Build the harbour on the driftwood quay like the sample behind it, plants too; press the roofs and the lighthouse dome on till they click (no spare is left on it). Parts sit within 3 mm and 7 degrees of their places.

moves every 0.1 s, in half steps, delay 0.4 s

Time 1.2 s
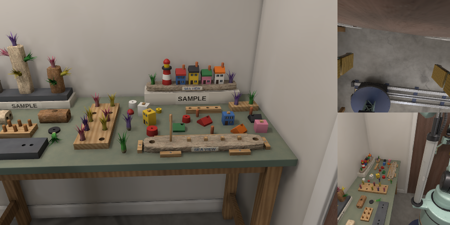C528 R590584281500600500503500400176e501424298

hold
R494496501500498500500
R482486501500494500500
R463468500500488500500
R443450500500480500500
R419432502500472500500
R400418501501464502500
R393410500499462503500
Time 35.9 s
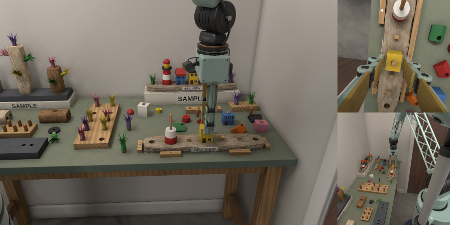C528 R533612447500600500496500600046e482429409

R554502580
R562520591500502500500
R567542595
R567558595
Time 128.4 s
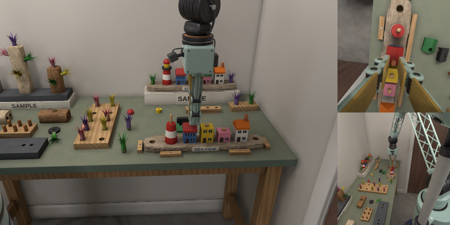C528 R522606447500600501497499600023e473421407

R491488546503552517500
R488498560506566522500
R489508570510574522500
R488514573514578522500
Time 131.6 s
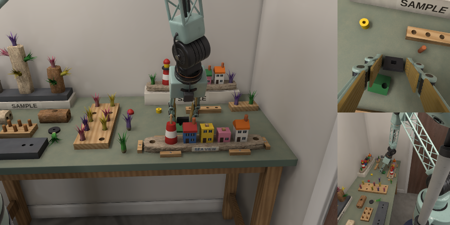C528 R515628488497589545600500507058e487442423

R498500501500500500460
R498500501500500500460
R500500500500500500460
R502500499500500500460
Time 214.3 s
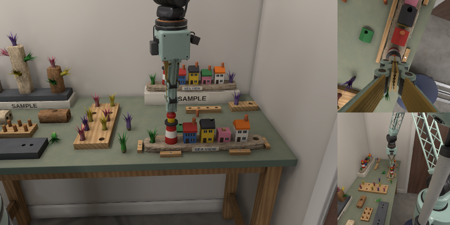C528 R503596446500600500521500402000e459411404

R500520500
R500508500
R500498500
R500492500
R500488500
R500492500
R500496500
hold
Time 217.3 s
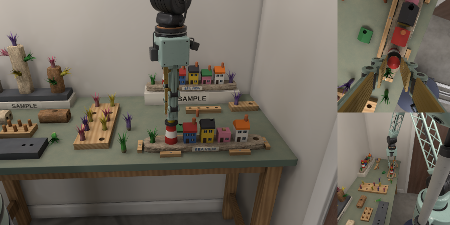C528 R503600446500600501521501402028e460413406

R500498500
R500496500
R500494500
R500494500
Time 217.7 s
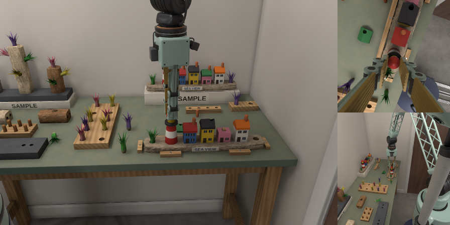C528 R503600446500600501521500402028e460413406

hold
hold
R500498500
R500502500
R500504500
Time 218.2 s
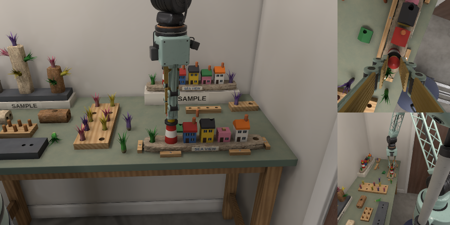C528 R503600446500600501521501402028e460413406

hold
R500502500
hold
hold
R500502500500500500512
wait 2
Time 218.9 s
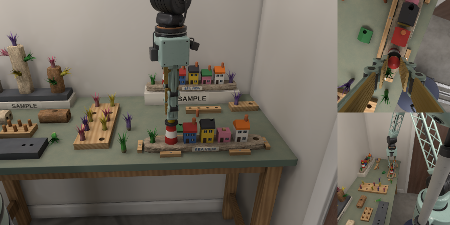C528 R503600446500600501521501402028e460413406

hold
hold
hold
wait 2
R500492500500500500516
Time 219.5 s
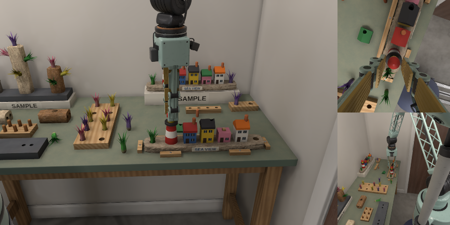C528 R503601446500600501521501402040e461413406

R500482500
R501468502
R501460506
R504464519500504500500
R508476535500510500500
R513496557498516501500
R517514575498520501500
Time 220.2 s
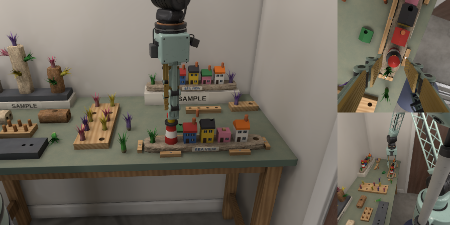C528 R503597447500600501521501402056e458411404

R519536588500522500500
R518550586500522500500
R515562572502518499500
R511572553503514498500
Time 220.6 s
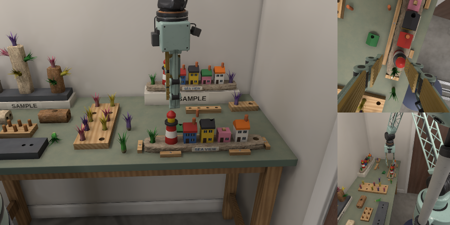C528 R504591454500600500514500401056e456410406

R506576531
R502576515504502500500
R500566504
R502552499503500498500
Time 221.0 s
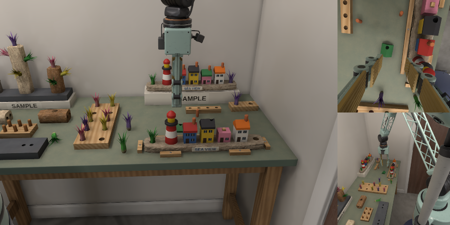C528 R508601472499600498499498400056e462422420

R499534498
R499520498
R500510500
R500504500
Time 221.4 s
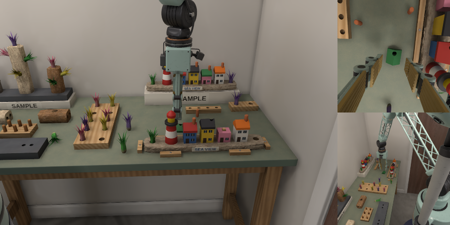C528 R509617476499600499495499400056e468433429

hold
hold
R500504500500502500500
R500510500
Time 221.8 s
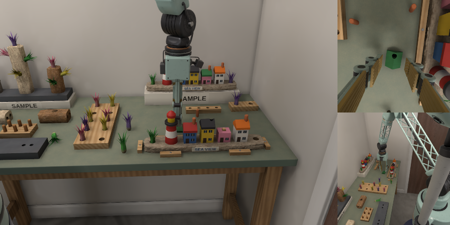C528 R509622476500600500495500400056e470436431

R500518500
R500524500502500499500
R500526500
R500526500
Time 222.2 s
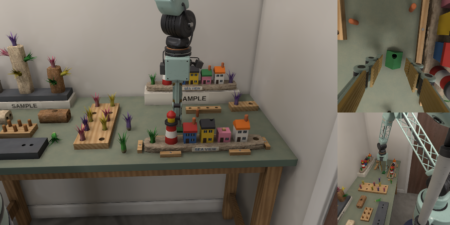C528 R509623476500600500494500400056e470436431

R500520500
R500512500
R500504500
hold
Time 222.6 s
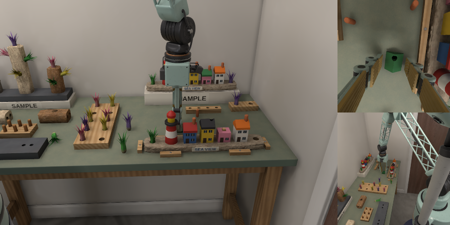C528 R509628476500600500494500400056e472439433

hold
hold
R500500500500500500460
R500500500500500500460
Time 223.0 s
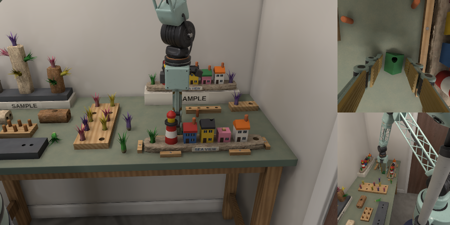C528 R509630476500600500494500400056e473441435

R500500500500500500460
R500500500500500500460
R500500500500500500490
R500500500500500500490
R500500500500500500490
hold
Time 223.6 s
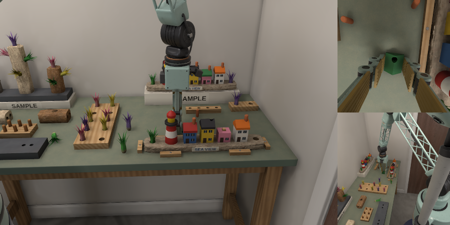C528 R509630476500600500494501400043e473441435

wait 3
R500492500
R503480496
R512462489
R526446481498498501500
R546428467499496503500
R564416455498496501500
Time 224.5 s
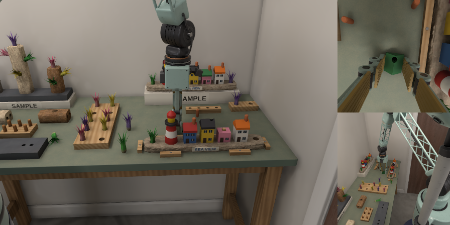C528 R509629476500600500494501400043e473440434

R578412443500494500500
R586414436498494501500
R589426434497494499500
R588442440497494499500
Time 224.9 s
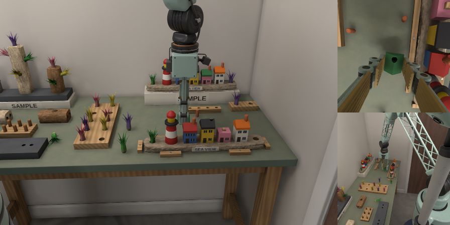C528 R516616471500600501496501400043e472433426

R577470445496494497500
R561502454496496497500
R542536469498498497500
R524556482498498497500
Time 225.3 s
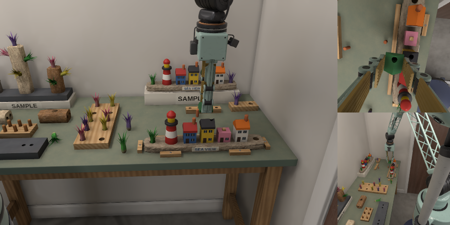C528 R535598457499600501501501400043e475424410

R512562493
R503556498
R500540500
R498522501
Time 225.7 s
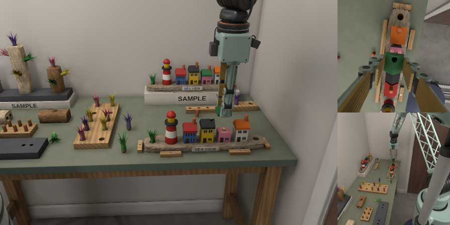C528 R546600449499600501504501400043e482426404

R498510501
hold
hold
hold
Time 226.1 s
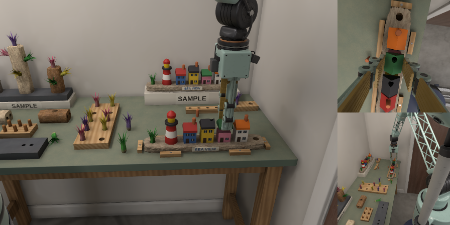C528 R547611448500600500504500400043e488432407

R502502499
R502504499
R500510500
R500512500
R500512500
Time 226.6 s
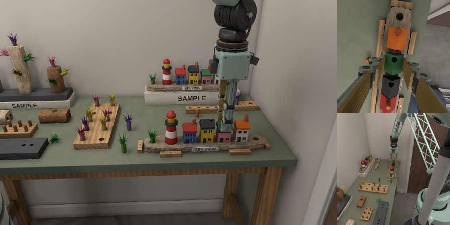C528 R547611448500600500504500400043e488433408

R500506500
hold
R500502500
hold
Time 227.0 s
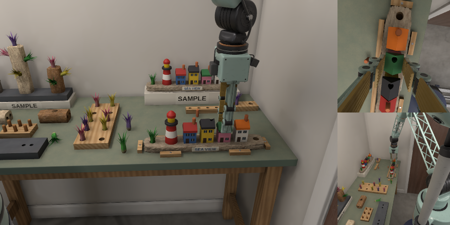C528 R547613448500600500504500400043e489434408

hold
R500506500
R500510500
R500514500
R500518500
R500520500
hold
R500522500
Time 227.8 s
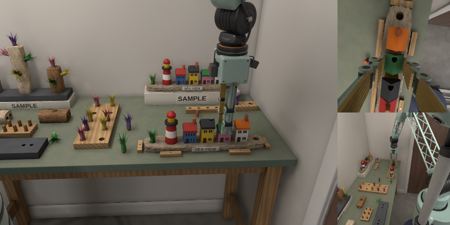C528 R547614448500600500504500400043e490435408

R500520500
R500514500
R500508500
R500500500
R500494500
R500492500
hold
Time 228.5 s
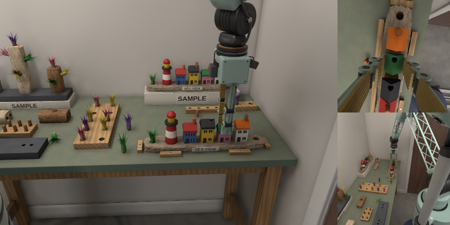C528 R547614448500600500504500400043e490435408

R501498502
hold
R500498500
hold
